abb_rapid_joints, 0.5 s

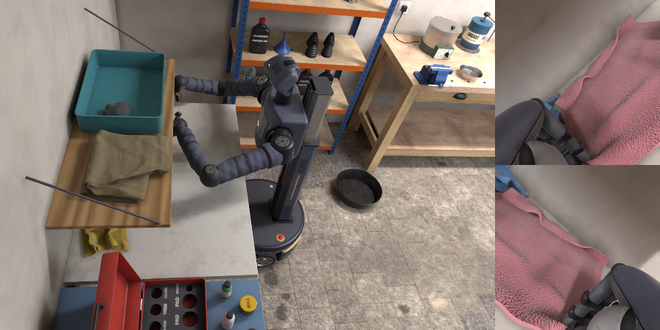R joints 47 37 -33 100 37 -72 24, 653 -219 835, 24 5 -97, 95 18 25, 0, tips 14 37 126, 22 51 126, 4 53 126, -13 47 122, -27 49 110. L joints 83 24 -85 94 37 -68 67, 651 22 835, 24 -4 -97, -96 17 -24, 0, tips 14 -37 125, 19 -52 126, 5 -50 125, -12 -46 122, -28 -49 109. Torso joints 527. Base. Camera 493 1382 2204, -16 -66 -73, -99 10 13
T_ROB_R: MoveAbsJ [47.3,37.1,-32.7,100.1,36.7,-72.2,24.1], vmax, fine, tool0;
T_ROB_R: g_MoveTo 0.0;
T_ROB_R: Set_thumb [14.0,37.4,125.8];
T_ROB_R: Set_index [21.7,50.5,125.7];
T_ROB_R: Set_middle [3.9,52.8,126.3];
T_ROB_R: Set_ring [-12.5,47.4,122.0];
T_ROB_R: Set_little [-27.1,49.4,109.5];
T_ROB_L: MoveAbsJ [82.5,24.4,-85.0,93.6,37.4,-68.2,67.3], vmax, fine, tool0;
T_ROB_L: g_MoveTo 0.0;
T_ROB_L: Set_thumb [14.1,-36.5,124.9];
T_ROB_L: Set_index [18.6,-51.6,125.9];
T_ROB_L: Set_middle [4.5,-49.9,124.7];
T_ROB_L: Set_ring [-12.2,-46.4,121.9];
T_ROB_L: Set_little [-27.9,-49.0,109.4];
Set_torso [526.9];
Set_base [0.0,0.0,0.0];

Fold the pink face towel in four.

T_ROB_R: MoveAbsJ [43.3,41.0,-30.4,109.7,35.8,-75.0,28.9], vmax, fine, tool0;
T_ROB_R: Set_thumb [17.3,65.2,115.1];
T_ROB_R: Set_index [19.5,35.9,119.8];
T_ROB_R: Set_middle [5.0,45.2,122.7];
T_ROB_R: Set_ring [-12.5,48.0,121.9];
T_ROB_R: Set_little [-27.1,50.2,109.5];
T_ROB_L: MoveAbsJ [83.2,27.3,-85.8,103.3,34.9,-73.7,73.6], vmax, fine, tool0;
T_ROB_L: Set_thumb [17.4,-60.2,115.8];
T_ROB_L: Set_index [19.2,-36.6,120.3];
T_ROB_L: Set_middle [4.8,-45.3,122.5];
T_ROB_L: Set_ring [-12.2,-46.4,122.0];
T_ROB_L: Set_little [-27.8,-49.0,109.4];
Set_torso [525.0];
